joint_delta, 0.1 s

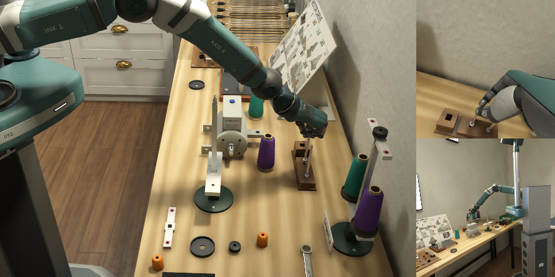R joints -45 68 66 3 34, 567 555 130, -12 35 -93, 95 32 0, 0, tips 15 39 124, 16 55 125, 6 44 69. Torso joints 762. Base. Camera 917 -400 848, -46 65 -60, 81 58 0

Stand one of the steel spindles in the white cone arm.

R500487506507500500t500509497i501492497m500500498 B500500500
